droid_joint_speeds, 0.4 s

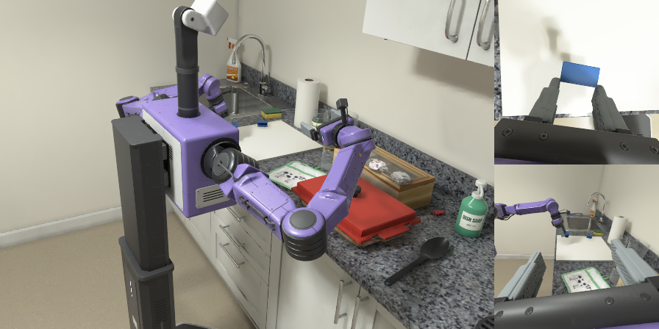R joints 145 97 51 129 150 57 -97, 397 -174 342, 18 98 -7, 95 -16 29, 94. L joints 137 111 52 118 52 92 -29, 441 469 90, 42 -9 -91, -23 -97 -1, 47. Torso joints 779. Base. Camera -446 -1153 823, 47 76 -45, 86 -51 3

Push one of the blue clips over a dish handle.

[0.00, 0.00, 0.00, 0.00, 0.00, 0.00, 0.00, 0.00, 0.13, -0.65, -0.38, 0.12, 0.54, -0.47, 0.08, 0.61, 0.000, 0.000, 0.000, 0.000]
